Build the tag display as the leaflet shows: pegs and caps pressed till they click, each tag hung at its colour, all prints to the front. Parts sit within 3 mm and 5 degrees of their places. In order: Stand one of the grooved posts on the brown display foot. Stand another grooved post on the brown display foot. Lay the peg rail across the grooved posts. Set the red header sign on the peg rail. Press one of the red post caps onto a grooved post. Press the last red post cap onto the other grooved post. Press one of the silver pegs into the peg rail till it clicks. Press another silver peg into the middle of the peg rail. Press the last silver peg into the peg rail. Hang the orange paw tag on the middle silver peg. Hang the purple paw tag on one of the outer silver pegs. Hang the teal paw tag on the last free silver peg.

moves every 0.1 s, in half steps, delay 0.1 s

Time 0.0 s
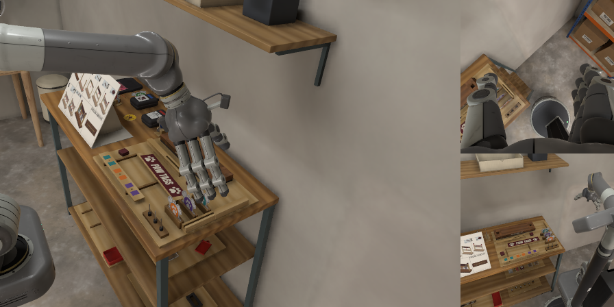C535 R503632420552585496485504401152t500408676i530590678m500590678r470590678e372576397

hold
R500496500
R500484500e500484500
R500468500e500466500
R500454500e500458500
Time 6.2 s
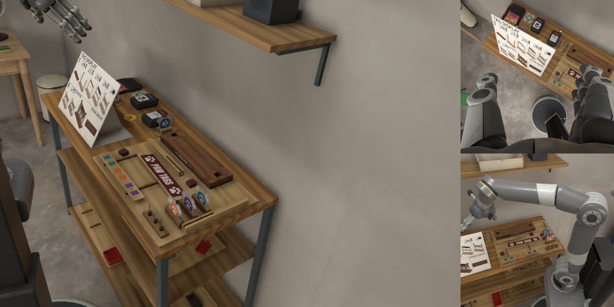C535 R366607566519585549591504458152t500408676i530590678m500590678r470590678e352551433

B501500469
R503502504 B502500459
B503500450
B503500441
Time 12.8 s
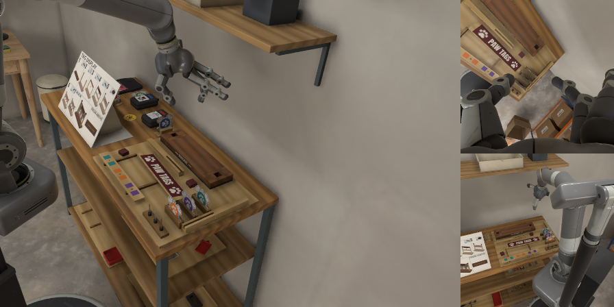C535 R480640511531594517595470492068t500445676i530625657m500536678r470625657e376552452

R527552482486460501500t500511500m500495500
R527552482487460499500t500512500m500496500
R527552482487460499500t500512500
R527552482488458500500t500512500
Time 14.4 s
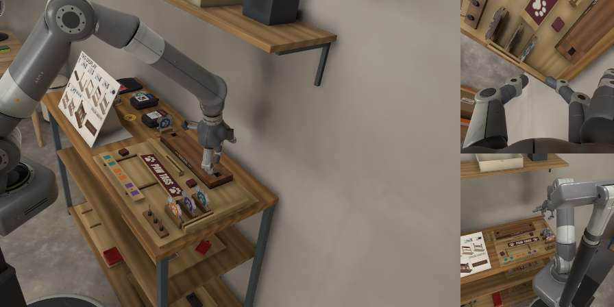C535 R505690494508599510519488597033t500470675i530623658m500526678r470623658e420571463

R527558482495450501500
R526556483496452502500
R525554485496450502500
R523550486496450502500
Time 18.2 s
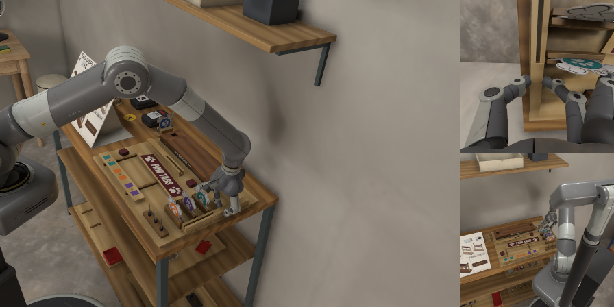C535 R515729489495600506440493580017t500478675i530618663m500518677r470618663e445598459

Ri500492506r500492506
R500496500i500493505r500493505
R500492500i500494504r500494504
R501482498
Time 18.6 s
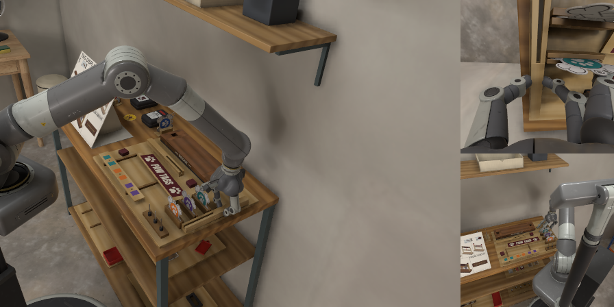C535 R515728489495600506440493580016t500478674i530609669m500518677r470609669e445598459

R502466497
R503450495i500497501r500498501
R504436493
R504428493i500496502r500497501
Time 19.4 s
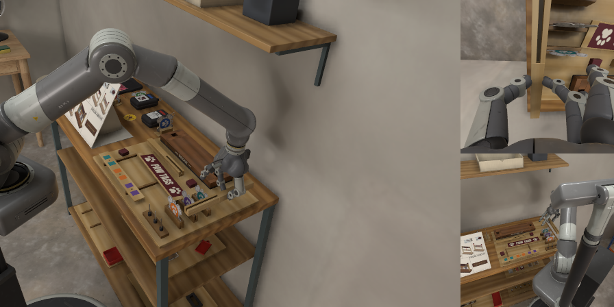C535 R516704487496600507441492580016t500478674i530599675m500518677r470601674e436585456

R475446548508510510500i500496501r500498501
R467460566516520517500
R458474582523530523500
R452484590527536533500
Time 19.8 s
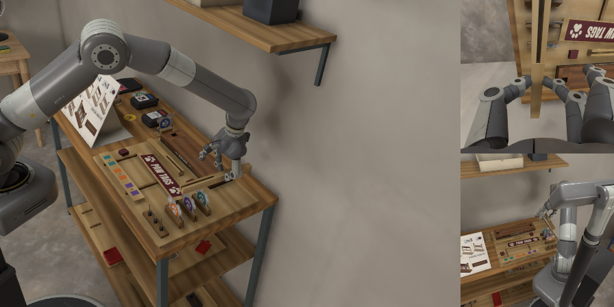C535 R510693499488598517451480585016t500478674i530594676m500518677r470599675e434583457

R450492594530540539500
R452496595530542544500
R451498597529542548500
R449502596529540553500
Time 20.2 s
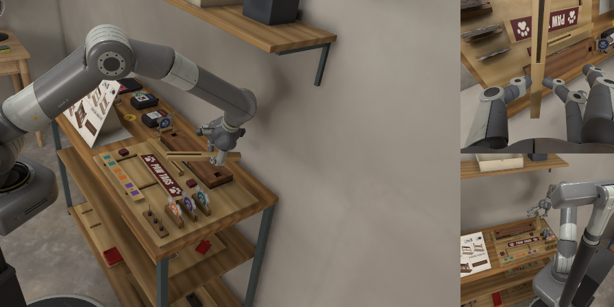C535 R499690520470585543488452587016t500478674i530594676m500518677r470599675e439588456

R449504596528538554500
R449506596526536558500
R448506597524530561500
R448508597522526565500
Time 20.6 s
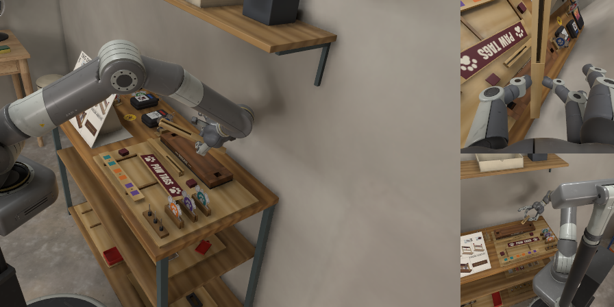C535 R488690542455559567533441574016t500478674i530594676m500518677r470599675e446599457

R447512599521524566500
R447514599519518565500e531580530
R447514599519514565500
R447518599517510564500
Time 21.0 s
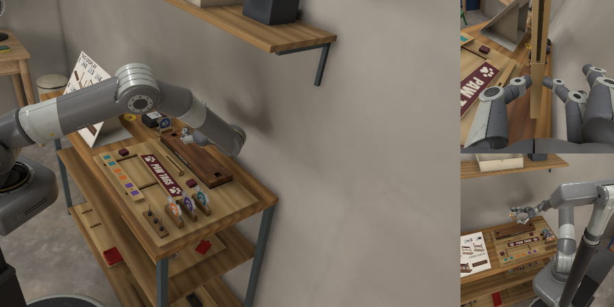C535 R476691564445523580569457559016t500478674i530594676m500518677r470599675e453616463

R447522599516506559500
R450524591512504549500
R456526581508502537500
R466522561505502522500
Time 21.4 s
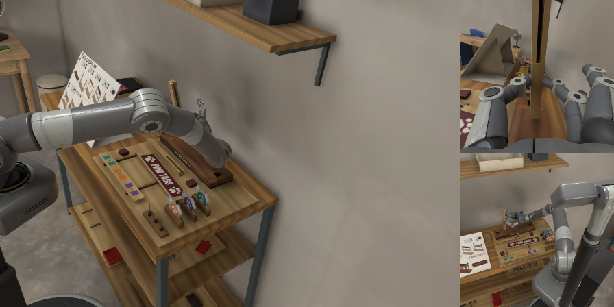C535 R465695584445493583583483553016t500478674i530594676m500518677r470599675e455636474

R476518539503502511500
R488512521
hold
R499502502
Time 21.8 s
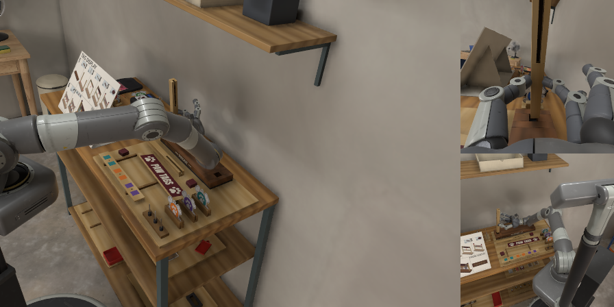C535 R461698592446487583584489553016t500478674i530594676m500518677r470599675e454640477

hold
hold
R497504501502500501500
R499508502
R499512502
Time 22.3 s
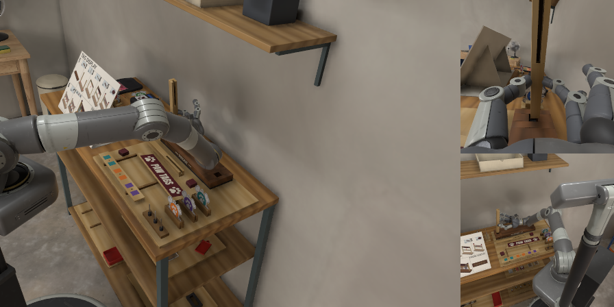C535 R461699592446486583584489553016t500478674i530594676m500518677r470599675e454642478

R499510502
R498510499502498501500
R499508497
R499504497497500501500
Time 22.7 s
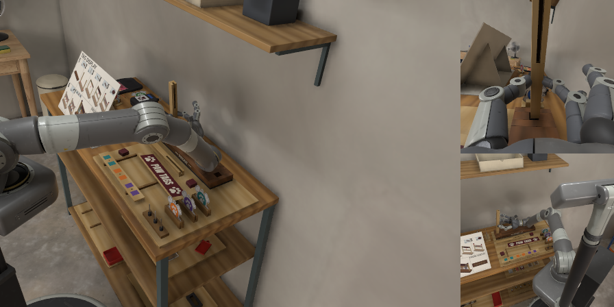C535 R461701592446485583584489553016t500478674i530594676m500518677r470599675e454645478

R501500498496502500500
R501500503493500500500
R501500510489500503500
R502498513487500502500
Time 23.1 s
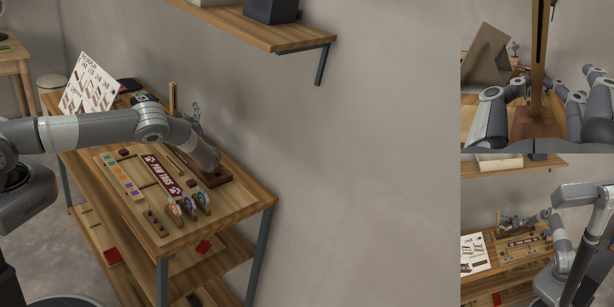C535 R461702593446489583584491553016t500478674i530594676m500518677r470599675e453642479

R500500512487500502500
R501502510487500502500
R500504512490500501500
R501506510491500499500
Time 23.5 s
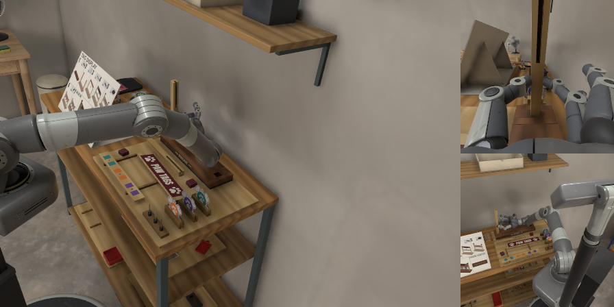C535 R462702595446496584584498554016t500478674i530594676m500518677r470599675e452639481

R501510505493500500500
R501514503
R499518502
R499514502
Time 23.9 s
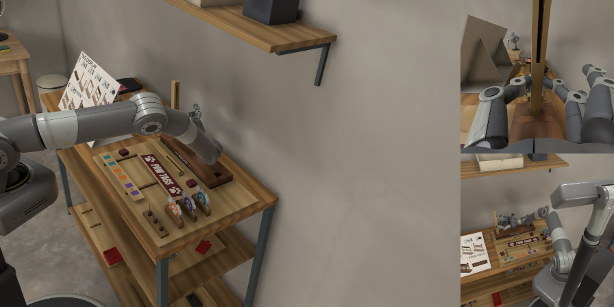C535 R462705597446499584584500554016t500478674i530594676m500518677r470599675e452640483

R500510500
hold
hold
Rt500518492i500502500m500462479r500497501
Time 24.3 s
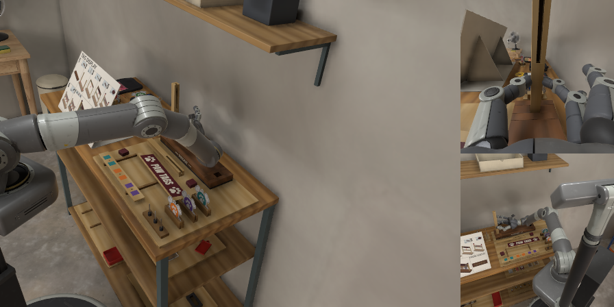C535 R462707597446499584584500554016t500478674i530594676m500518677r470599675e452641483

Rt500484500m500512499
Rt500477499i500501500m500511498
Rt500475498m500511498
Rt500491500m500513501
Rt500505501m500506502
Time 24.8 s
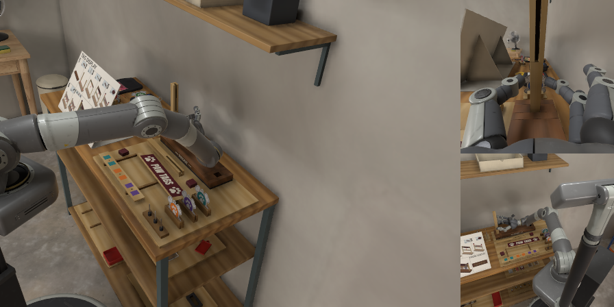C535 R462707597446499584584500554047t500457674i530596676m500527675r470596676e452641483

Rt500511502m500502503
Rm500498502
Rt500505501
hold
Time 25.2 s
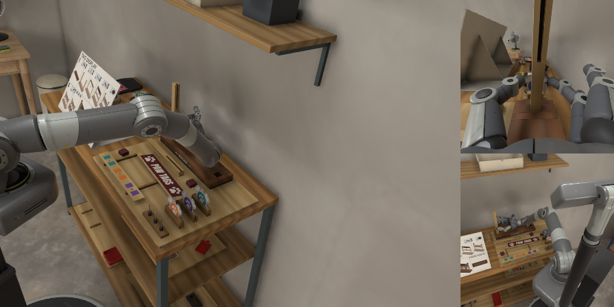C535 R462707597446499584584500554043t500466675i530596676m500531678r470596676e452641483

hold
hold
hold
hold
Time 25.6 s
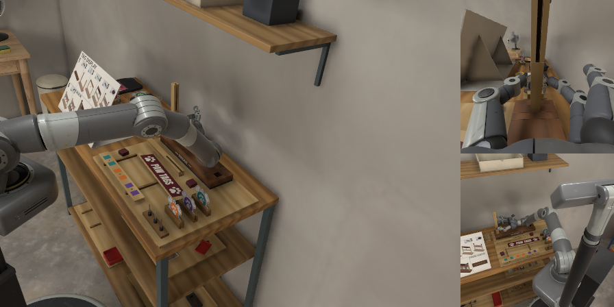C535 R462707597446499584584500554040t500467676i530596676m500531678r470596676e452641483

R502498497
R504494489
R507484476
R504476467
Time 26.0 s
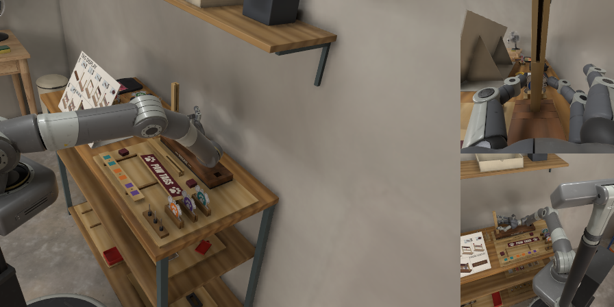C535 R462706595446499584584500554040t500467676i530596676m500531678r470596676e452639481

R491472462
R478470463
R474476473
R478484482
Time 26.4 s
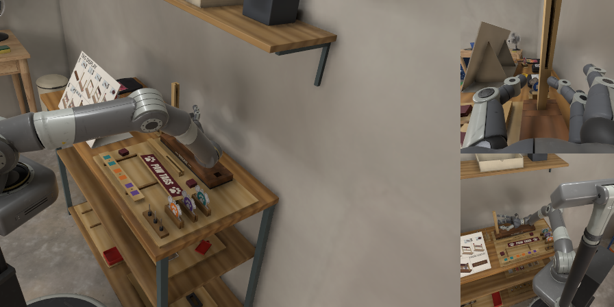C535 R460700587447499584585500553040t500467676i530596676m500530678r470596676e453629475

R489494491
R497498498
hold
hold
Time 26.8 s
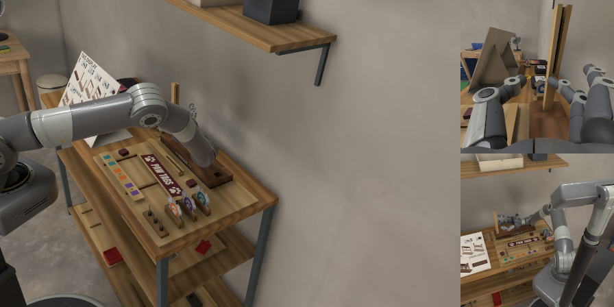C535 R458698586446499584584500554040t500467676i530596676m500530678r470596676e453627474

R498492496493500508500t500503500i500529481m500497500r500529481
R496484491485500514500t500509498i500526483m500485496r500526483e488464509
R494474487472500523500t500502500i500522484m500497500r500522484e479442511
R494466482461500533500t500511497i500505496m500484495r500505495
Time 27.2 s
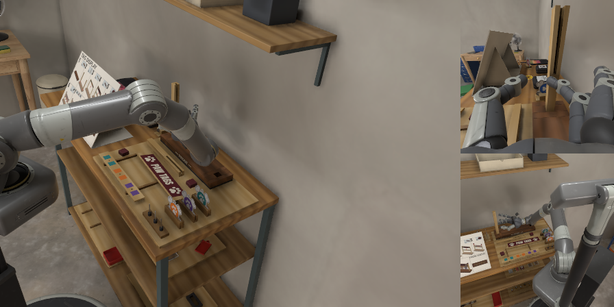C535 R457696584446502584584511553028t500471675i530619662m500523676r470619662e451620475

R494464475452502541500t500499501i500504497m500505502r500504497
R496466472446506547500
R499474471442508549500
R500482472442510549500
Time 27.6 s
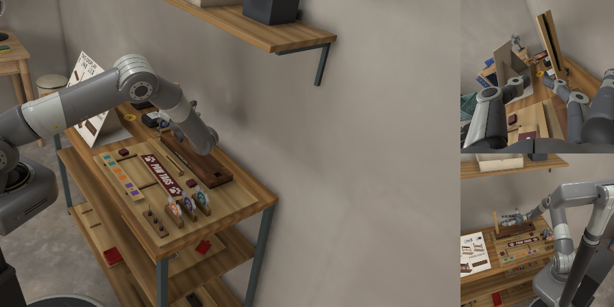C535 R456689579446515583574555538029t500473675i530625657m500525678r470625657e443604477

R503490472443512547500
R503496472443516547500m500501500
R505502473443520547500
R506508475442522546500
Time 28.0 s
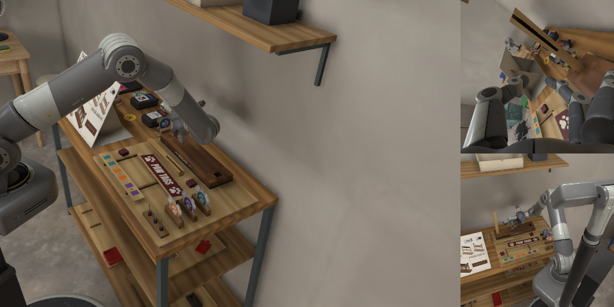C535 R457688572447531579549587499032t500471676i530625657m500527678r470624658e435595481

R506512475443524545500
R506516475444526543500
R505522477445530541500
R503526479445532541500
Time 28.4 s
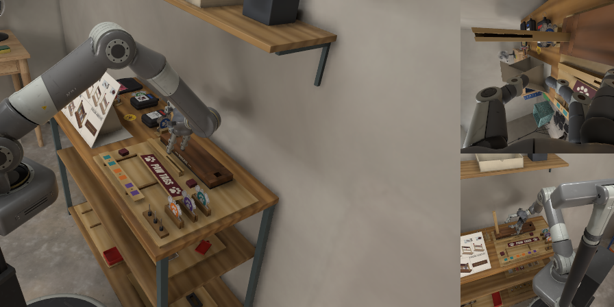C535 R458691566448546572513588453033t500471676i530625657m500527678r470624658e428591487

R503532479444536539500
R502536480445538537500
R500542484445540537500
R500548488446544535500
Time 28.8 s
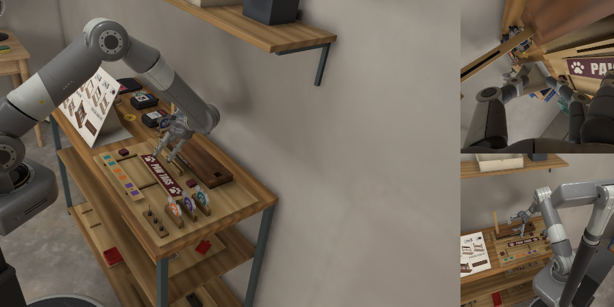C535 R459699562451559564472559424033t500471676i530625657m500527678r470624658e423591495

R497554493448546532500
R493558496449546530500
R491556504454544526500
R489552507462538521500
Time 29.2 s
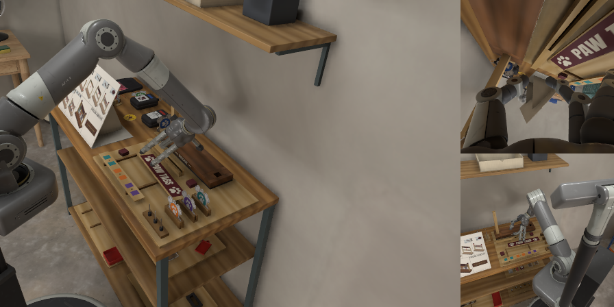C535 R458711560456571555435517426033t500471676i530625657m500527678r470624658e417597505

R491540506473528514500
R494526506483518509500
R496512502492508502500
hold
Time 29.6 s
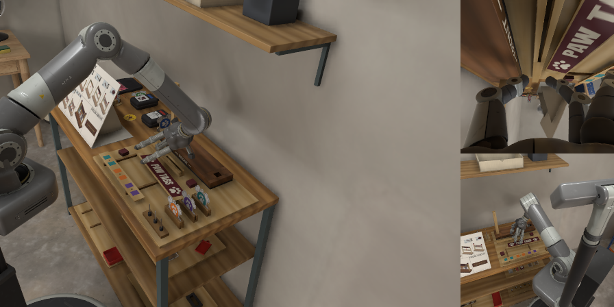C535 R456719561458576549422497438033t500471676i530625657m500527678r470624658e414600510

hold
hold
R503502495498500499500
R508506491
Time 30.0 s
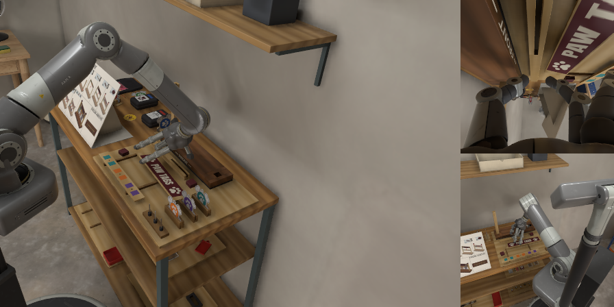C535 R456719561458577549422497438033t500471676i530625657m500527678r470624658e414600510

R513510482498502496500
R517512475495502492500
R517516475495502490500
R514522480496502491500e495508509
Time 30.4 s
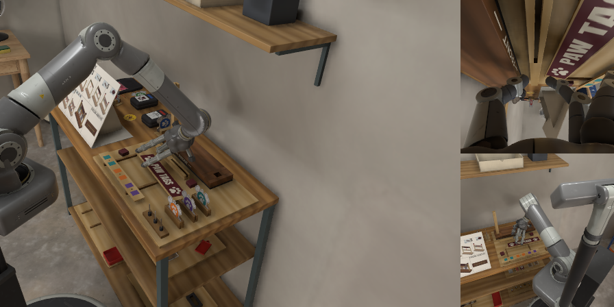C535 R459722557462580547421498439033t500471676i530625657m500527678r470624658e414600510

R510526487
R503526495497500498500
R497522501
R495518504
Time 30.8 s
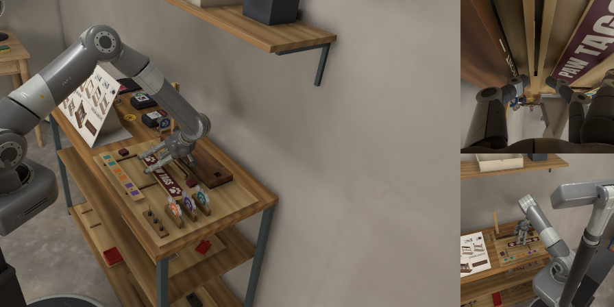C535 R461727555465582545421500439033t500471676i530625657m500527678r470624658e414603512

R497512505
R498508503
R498508503500500500500t500498501
Rt500497501
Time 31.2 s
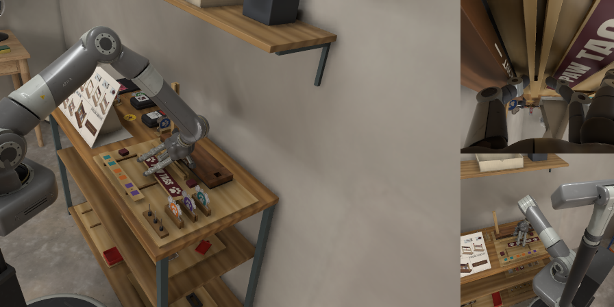C535 R460729555466582546421501439031t500473675i530625657m500527678r470624658e414604513

Rt500496501
Rt500496501
Rt500502501m500495500
Rt500503501
Rt500504501m500495500
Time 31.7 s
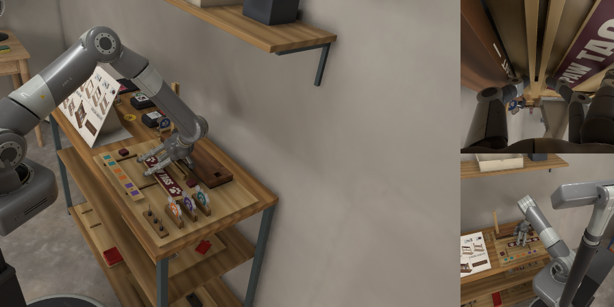C535 R460729555466582546420501439028t500474676i530625657m500525678r470624658e414604513

Rt500505500m500494500
Rt500505500m500494500
R500500500t500508497i500499501m500488495
Rt500523489i500496503m500464481r500497502
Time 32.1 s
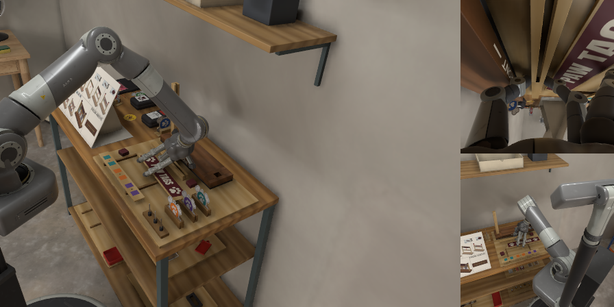C535 R460729556466582546421500439020t500478676i530625657m500521679r470624658e414604513

Rt500530484i500492507m500455472r500493506
Rt500525488i500493506m500462479r500489509
Rt500520492i500492506m500468485r500491507
R500498500t500519492i500492506m500469485r500493505
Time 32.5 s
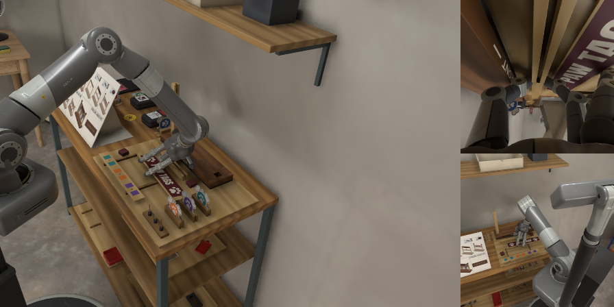C535 R460730556465582545421500439017t500480675i530618663m500520678r470614666e414604513

R500494500t500523490i500492506m500463481
R500488500t500528487i500492505m500457476
R500474500t500529485m500455473
R502458501498500499500r500499501
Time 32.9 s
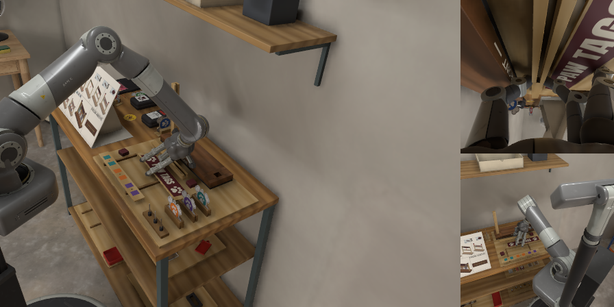C535 R460728556465582545421500439017t500480675i530608670m500520678r470608670e413602512

R505436499492502493500t500531484i500494503m500452471
R509422496484502488500t500535481i500493504m500447465r500499500
R519410493473500479500t500538478i500493504m500443459
R531406488462502470500t500540477i500495502m500441457
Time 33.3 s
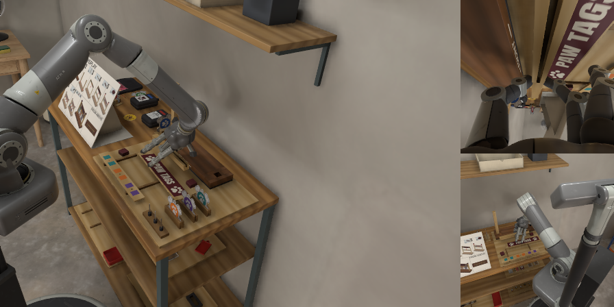C535 R462713555472588538420500440017t500480675i530601674m500520678r470605672e402592512

R544408485453504462500
R554412481447504456500t500539477i500498501
R563422477445502452500i500497501
R568434476443504451500
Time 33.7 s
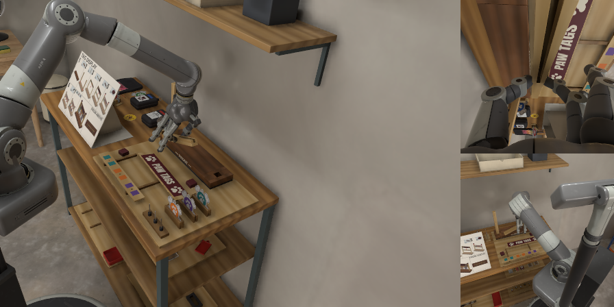C535 R473694550500600505419503442016t500481675i530597675m500520678r470602674e384591518

R571448475441504450500
R571464475441504450500
R566484477444504450500
R560500478446504451500
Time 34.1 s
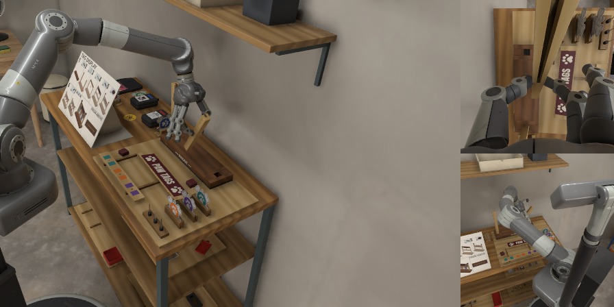C535 R489684543534587464419507442016t500481675i530594676m500520678r470602674e375610531

R551514482448502455500
R543526484454502460500
R531528488465502469500
R517524491477502479500e498590511
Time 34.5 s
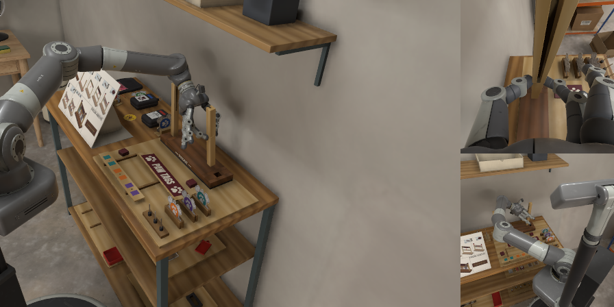C535 R499686539555556437420511440016t500481675i530594676m500520678r470601674e374636538

R508514495488500488500e497556505
hold
hold
hold
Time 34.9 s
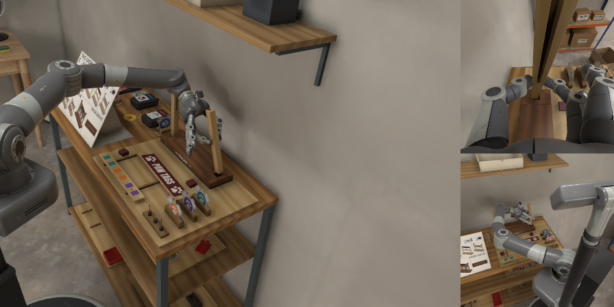C535 R501689538558547433421512440016t500481675i530594676m500520678r470601674e374643539

R501504498499502502500
R501508498496504502500
R504512498496504502500
R503512499498504503500
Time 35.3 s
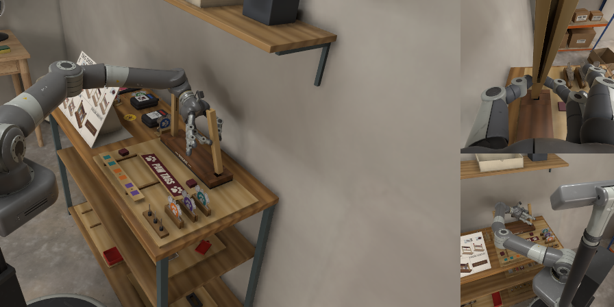C535 R501690538556546432420510441016t500481675i530594676m500520678r470601674e376645539

R498510499
R497508501
R496504500502500501500
R498500499501500503500
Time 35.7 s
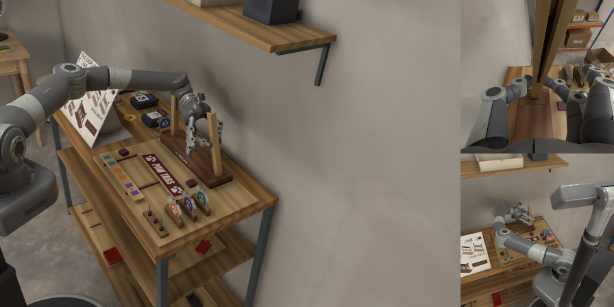C535 R501692538555547431419509442016t500481675i530594676m500520678r470601674e377645539

R505500499500500507500
R512500500501500510500
R513498498501500510500
R513498498501500510500
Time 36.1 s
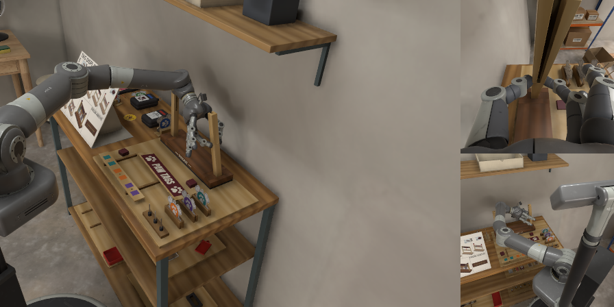C535 R502692538552550431419505442016t500481675i530594676m500520678r470601674e381643538

R514500497501500510500
R514502497501500510500
R513502498501500510500
R512504500502500508500m500441456
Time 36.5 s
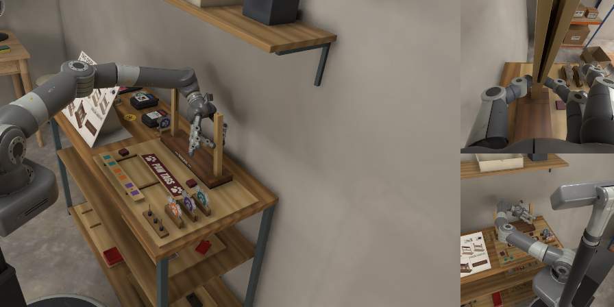C535 R505692537548554431418500442016t500481675i530594676m500520678r470601674e387641536

R510506499503500507500
R508510498501500505500
R504514498
R500518500
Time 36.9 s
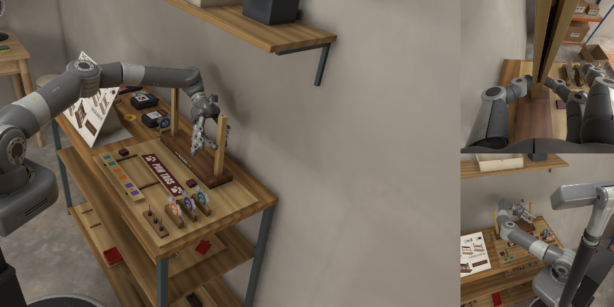C535 R507694537545557432418496443016t500481675i530594676m500520678r470601674e391641535

R499514502
R500510500
hold
hold
